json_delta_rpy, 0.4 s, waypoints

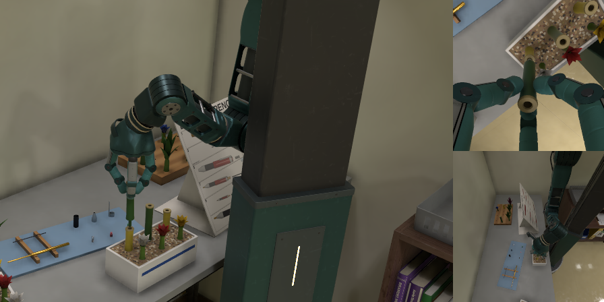R 36 302 215, 0 0 -100, -72 -69 0, 13, tips 0 -15 152, 13 7 152, -12 7 152. Base. Camera -1278 756 988, 80 -41 -43, -41 -91 10

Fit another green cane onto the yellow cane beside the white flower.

{"arm": {"position": {"x": -0.2, "y": 0.2, "z": -8.2}, "rotation": {"roll": 0.1, "pitch": 0.0, "yaw": 0.0}, "grip": 0.00, "thumb": {"thumb_x": 0.0, "thumb_y": 7.1, "thumb_z": -3.1}, "index": {"index_x": -8.0, "index_y": -7.0, "index_z": -4.9}, "middle": {"middle_x": 7.9, "middle_y": -6.9, "middle_z": -4.9}}, "base": {"forward": 0.1, "left": 0.0, "turn_left": 0.0}}
